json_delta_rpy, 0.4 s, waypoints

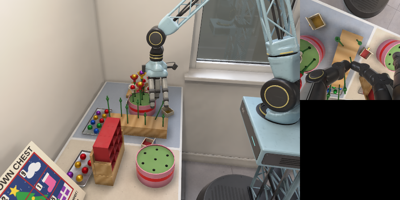R 587 -80 227, -1 10 -100, -31 95 10, 0, tips 0 -11 174, 30 104 172, 0 10 176, -30 91 178. Base. Camera 473 820 786, 13 -83 -54, -99 -16 0

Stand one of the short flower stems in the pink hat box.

{"arm": {"position": {"x": -30.2, "y": -39.2, "z": -8.0}, "rotation": {"roll": 4.0, "pitch": -11.7, "yaw": 5.3}, "grip": 0.22, "thumb": {"thumb_x": 0.0, "thumb_y": -18.3, "thumb_z": 1.0}, "index": {"index_x": 0.0, "index_y": 16.6, "index_z": -12.0}, "middle": {"middle_x": 0.0, "middle_y": 17.8, "middle_z": 1.8}, "ring": {"ring_x": 0.0, "ring_y": 32.7, "ring_z": -19.4}}}
